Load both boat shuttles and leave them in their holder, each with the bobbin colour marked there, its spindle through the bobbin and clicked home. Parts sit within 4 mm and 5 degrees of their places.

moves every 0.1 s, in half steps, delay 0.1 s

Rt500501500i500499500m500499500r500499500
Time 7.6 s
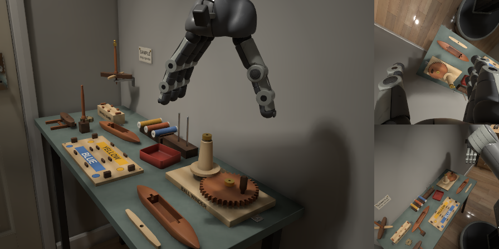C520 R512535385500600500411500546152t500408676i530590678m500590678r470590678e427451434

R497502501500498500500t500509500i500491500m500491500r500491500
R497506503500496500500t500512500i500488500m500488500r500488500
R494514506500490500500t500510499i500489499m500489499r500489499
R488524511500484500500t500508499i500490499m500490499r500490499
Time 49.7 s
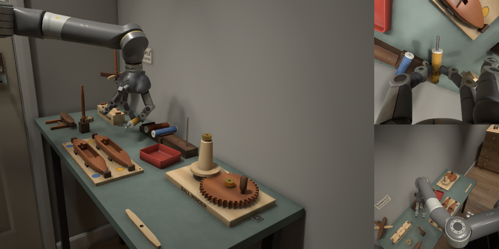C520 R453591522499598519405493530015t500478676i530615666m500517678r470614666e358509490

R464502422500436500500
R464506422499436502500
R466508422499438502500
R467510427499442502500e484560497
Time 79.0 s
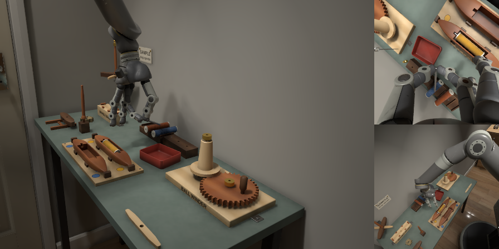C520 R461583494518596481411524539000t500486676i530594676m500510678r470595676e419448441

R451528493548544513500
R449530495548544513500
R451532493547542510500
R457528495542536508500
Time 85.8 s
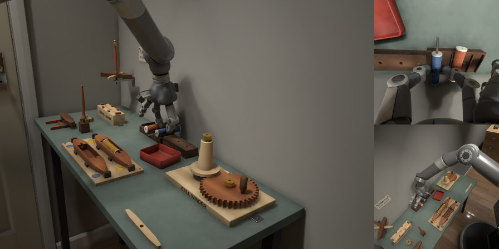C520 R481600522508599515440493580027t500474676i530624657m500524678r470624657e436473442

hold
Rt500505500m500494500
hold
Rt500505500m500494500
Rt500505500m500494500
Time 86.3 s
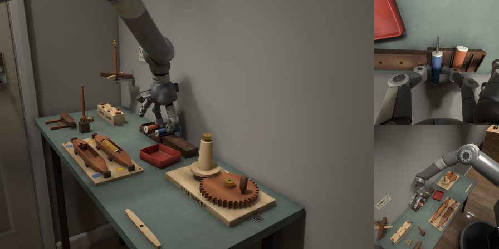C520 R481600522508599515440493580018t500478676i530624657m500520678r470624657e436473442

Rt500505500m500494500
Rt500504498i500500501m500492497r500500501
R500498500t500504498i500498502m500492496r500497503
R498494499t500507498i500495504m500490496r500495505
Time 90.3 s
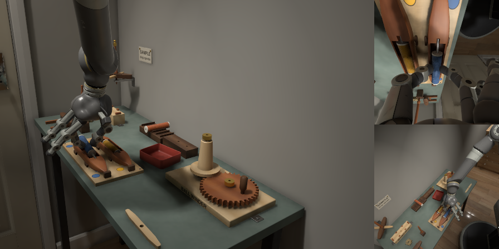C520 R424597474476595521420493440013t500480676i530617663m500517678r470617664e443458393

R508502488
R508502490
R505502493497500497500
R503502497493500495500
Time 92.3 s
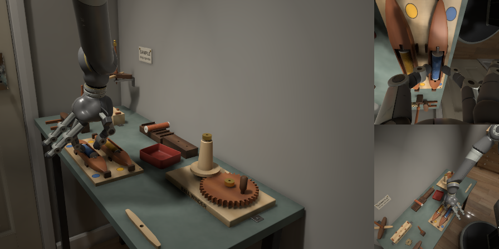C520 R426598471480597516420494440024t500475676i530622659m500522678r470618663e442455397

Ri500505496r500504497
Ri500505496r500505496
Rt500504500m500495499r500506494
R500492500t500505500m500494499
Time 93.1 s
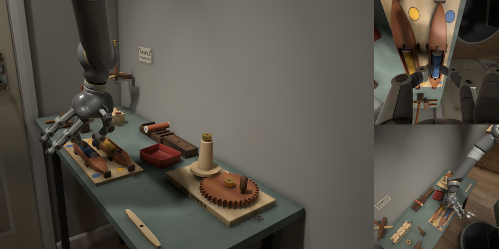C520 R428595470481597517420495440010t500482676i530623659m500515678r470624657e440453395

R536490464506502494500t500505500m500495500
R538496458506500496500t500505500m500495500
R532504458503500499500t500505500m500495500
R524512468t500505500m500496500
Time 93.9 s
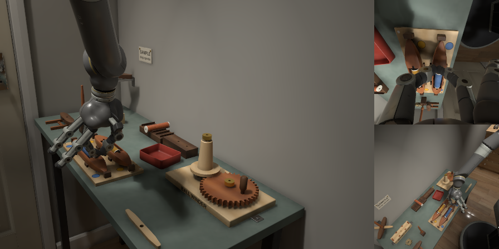C520 R438597458484596521419500441000t500490676i530618662m500508678r470622659e440454381

R495502507t500502499i500499500m500495498r500492506
R495500507i500503498m500495498r500494505
R495500507r500495504
R495496507i500504497r500496503
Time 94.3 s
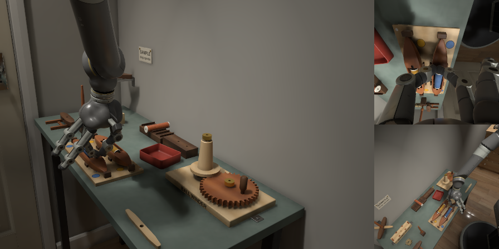C520 R437598460484597521419500441000t500489676i530613667m500508678r470612667e440454384

R495492507
R492484510m500496498e496494499
R486480516t500502499e494490504
R476486525497500501500e497494520
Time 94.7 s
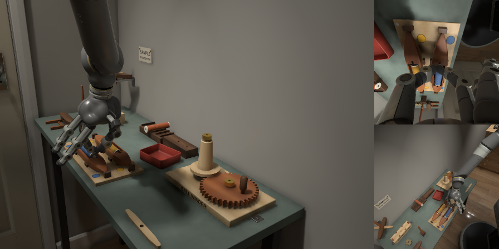C520 R436595462485597521419500441000t500489676i530614666m500508678r470610668e440453384

R466496537497498503500e503502533
R463506540496498505500e509510541
R463510538495498507500e510512544
R468508531e508512537
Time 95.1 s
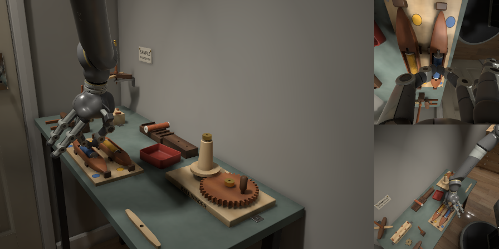C520 R428595469482597518420496440000t500488676i530614666m500508678r470610668e440453391

R477506524499498504500e506510525
R488502511e504506512
R497500503
Rm500497498
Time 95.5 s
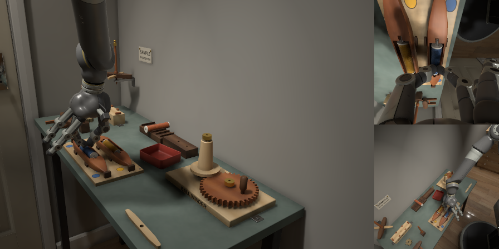C520 R424596473479596517421493440000t500488676i530614666m500508678r470610668e441455397

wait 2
Rt500501499
R501500498
R508498494501502496500
R519494488504502495500
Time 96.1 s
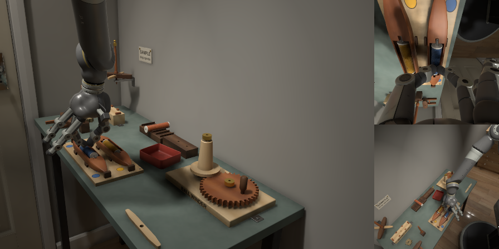C520 R424596473480596517420494440000t500488675i530614666m500509678r470610668e441455397

R530490475505502493500
R539492463505502493500
R541494455503502497500
R538498452
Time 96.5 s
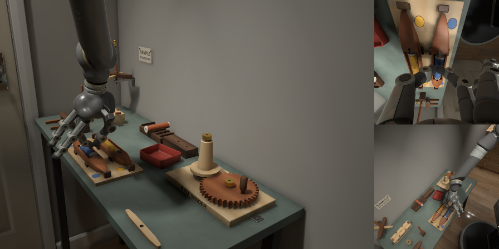C520 R431594467484597520419500441000t500488675i530614666m500508678r470610668e439452391

R530506458
R522514468
R512518483t500502499
R504520495
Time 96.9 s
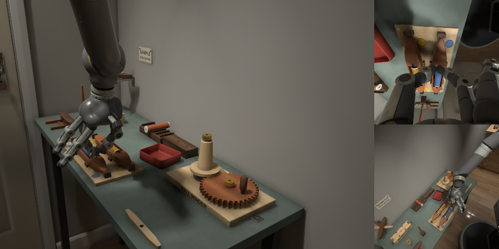C520 R438596459484597521419500441000t500488675i530614666m500508678r470610668e440453382

R499514502
R495506507
R495502509
R495500509
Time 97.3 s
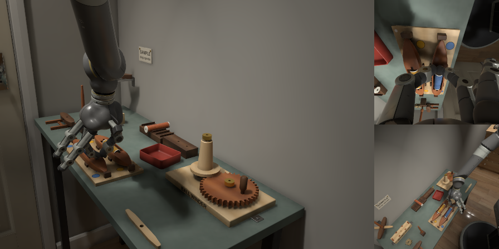C520 R437599460484597521419499441000t500488675i530614666m500508678r470610668e441455384

R495500509
R493500508
R496498505
R497494503t500510495i500503498m500484492r500501499
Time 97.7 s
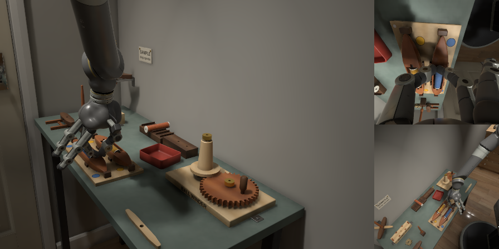C520 R436599461484597521419499441000t500488675i530614666m500508677r470610668e441455385

R495486507t500519490i500501499m500471483r500498501
R492480512t500524487i500498501m500465478r500494503
R479482522t500523488i500495503m500465479r500492505
R470490532497500503500t500523488i500492505r500492505
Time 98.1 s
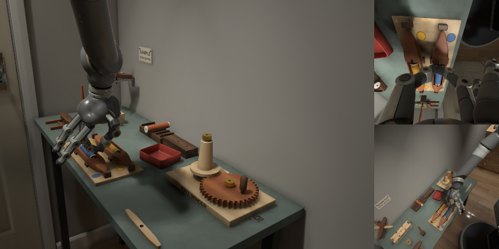C520 R435596463485597521419500441000t500490674i530613666m500507676r470606670e440453386

R463500540496498505500i500492505r500492504
R460506541495498507500t500523488i500492505m500464478r500494503
R467506533496498505500t500518491i500492505m500472484r500491504
R476504521499498504500t500512495i500492505m500480490r500491504
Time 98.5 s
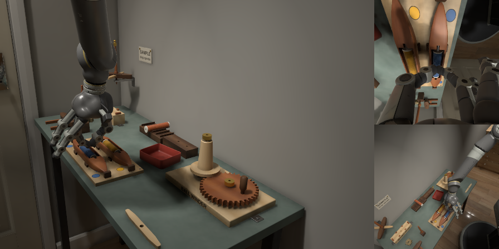C520 R426596472480597517420494440000t500490674i530603673m500507677r470596676e441454396

R486502510t500506497i500491504m500489495r500491504
R497500503499500502500t500500499i500492504m500498499r500491503
Rt500499500i500500499m500499500r500503499
Ri500506497m500499499r500512494
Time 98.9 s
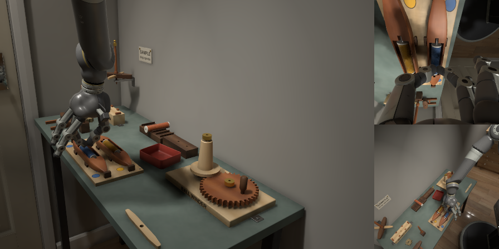C520 R424596474479596517420493440000t500488675i530594677m500508677r470587680e441455397

Rt500500499i500510494m500499499r500517492
Ri500510494r500514493
R500500500500502500500t500501499i500508495r500510495
R500500500496516499500i500506497r500506496
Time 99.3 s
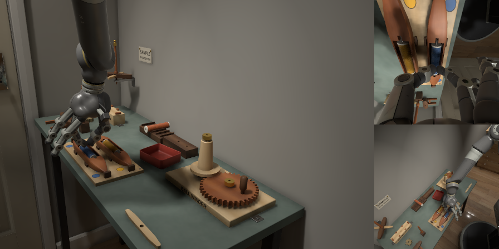C520 R424596474479596517420493440000t500487674i530604671m500508677r470604671e441455397

R497500501492532499500t500510496i500505497m500485493r500505497
R495500502485552499500t500498501i500517487m500502501r500518487
R497498503482568498500t500498501m500503502
R497498503480574497500
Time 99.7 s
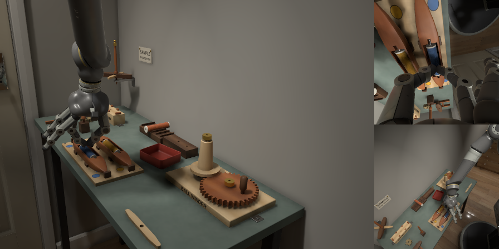C520 R424596474484598515406490468000t500487675i530617663m500508677r470618662e437450404

R497498503480574497500
R499498504480572497500t500501501m500499500
R499500504482566498500t500498501m500501500
R497508501488544498500t500506497i500498502m500486493r500498502
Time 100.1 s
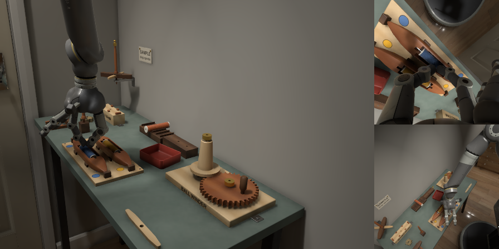C520 R423596474492600506404491525000t500487675i530624657m500510678r470625657e426442419

R500514500494522498500t500516491i500495504m500472484r500495505
R500518500498508499500t500522488i500493506m500465478r500491508
R500520500t500516491i500492506m500474485r500492507
R498518499t500509496i500492506m500483491r500492506
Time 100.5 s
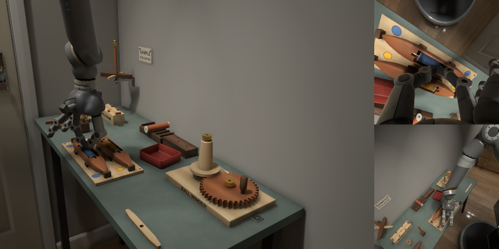C520 R423598474494600503409494541000t500490673i530618662m500506676r470617664e423442426

R497522501499500502500t500502499i500492505m500491496r500491506
Rt500496501i500492505m500501500r500488508
Rt500499501i500492505m500494498r500499500
Rt500509497m500480491r500507495
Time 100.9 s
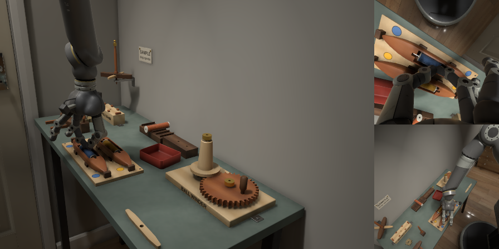C520 R424599474495600502409494541000t500489672i530609668m500507676r470602674e423442427

Rt500518492i500495503m500468481r500509494
R496520499t500519492i500494503m500467481r500507495
R496522501i500494504r500504497
R494526500i500495503r500503498
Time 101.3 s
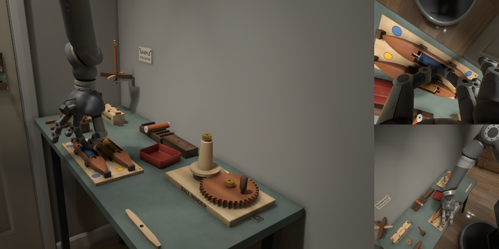C520 R424599474495600502409494541000t500490671i530602672m500506675r470605672e423443427

R492532499i500494503
R490538499t500519492m500467481
R489542500m500466481
R489546500r500503498
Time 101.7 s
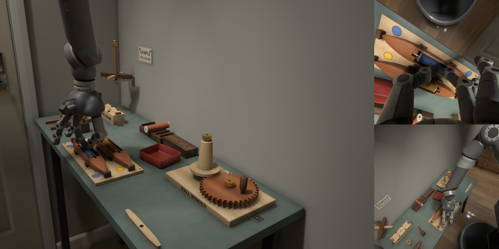C520 R424599474495600503409495541000t500490671i530596675m500506675r470605672e423442428

Ri500499501
R490546499
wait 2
R490538499t500515495i500503499m500472485r500505496
R492528497t500496501i500514492m500495496r500510493
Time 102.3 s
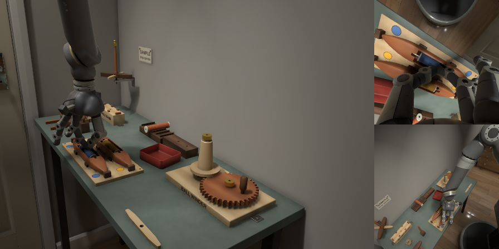C520 R423599475496600503409495541000t500490671i530595676m500506675r470605672e422442428

R494508498t500477504i500520489m500524502r500518487
R496480499t500472505i500525483m500533503r500516488
R501444498t500470505i500515489m500530503r500510492
R501416498t500479502r500505496
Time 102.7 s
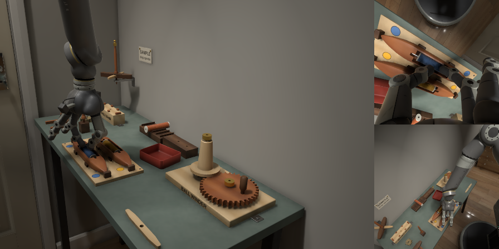C520 R423595475494600502409494541036t500471675i530619662m500530678r470619662e421439423

R496410499t500490500i500504496r500505496
R496418501e468458446
R496440499
R499462497i500504496
